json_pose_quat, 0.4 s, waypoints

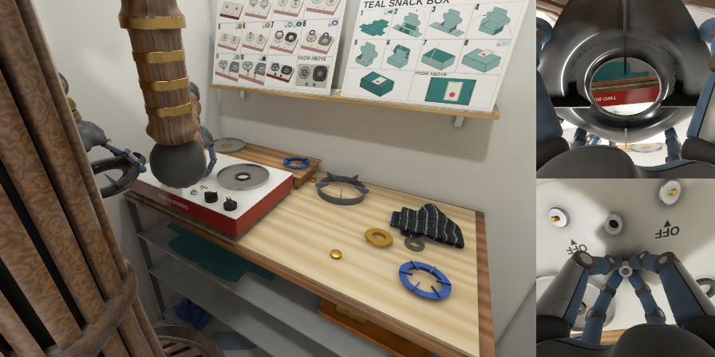R 479 -106 917, 0 0 -100, 99 14 0, 22, tips 0 -21 178, 21 0 178, 0 20 179, -20 0 178. L 296 127 982, 14 -10 -98, -17 98 -12, 195, tips 0 126 167, 127 0 167, 0 -127 168, -127 0 167. Base. Camera -374 -473 1362, 88 11 -47, 12 -99 -1
{"right": {"position": [0.479, -0.106, 0.917], "rotation": [0.000, -0.655, -0.756, 0.000], "gripper": 0.022, "thumb": [0.000, -0.021, 0.178], "index": [0.021, 0.000, 0.178], "middle": [0.000, 0.020, 0.179], "ring": [-0.020, 0.000, 0.178]}, "left": {"position": [0.296, 0.127, 0.982], "rotation": [0.066, -0.089, 0.992, -0.057], "gripper": 0.195, "thumb": [0.000, 0.126, 0.167], "index": [0.127, 0.000, 0.167], "middle": [0.000, -0.127, 0.168], "ring": [-0.127, 0.000, 0.167]}, "base": [0.000, 0.000, 0.000]}

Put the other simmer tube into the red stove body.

{"right": {"position": [0.479, -0.105, 0.918], "rotation": [0.000, -0.655, -0.755, 0.001], "gripper": 0.032, "thumb": [0.000, -0.026, 0.179], "index": [0.026, 0.000, 0.179], "middle": [0.000, 0.026, 0.179], "ring": [-0.026, 0.000, 0.179]}, "left": {"position": [0.296, 0.127, 0.983], "rotation": [0.067, -0.089, 0.992, -0.057], "thumb": [-0.004, 0.084, 0.178], "index": [0.061, -0.001, 0.180], "middle": [0.000, -0.061, 0.181], "ring": [-0.064, -0.001, 0.180]}}
